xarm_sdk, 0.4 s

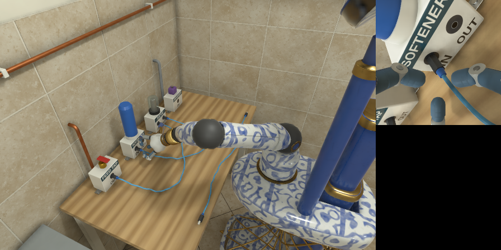R 669 69 69, 80 7 -59, -59 -4 -81, 34, tips 0 -25 133, 21 12 133, -22 12 133. Camera 81 756 907, 35 -70 -63, -91 -42 -3
arm.set_servo_cartesian([668.6, 68.9, 69.1, -126.2, 0.5, -85.4])
arm.set_gripper_position(200)
arm.move_thumb(0.0, -24.8, 132.6)
arm.move_index(21.4, 12.3, 132.8)
arm.move_middle(-21.6, 12.0, 133.1)

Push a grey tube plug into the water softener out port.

arm.set_servo_cartesian([601.2, 86.2, 109.5, -126.0, 0.3, -70.6])
arm.move_thumb(0.0, -24.6, 132.1)
arm.move_index(21.5, 12.5, 132.7)
arm.move_middle(-21.7, 12.2, 133.0)
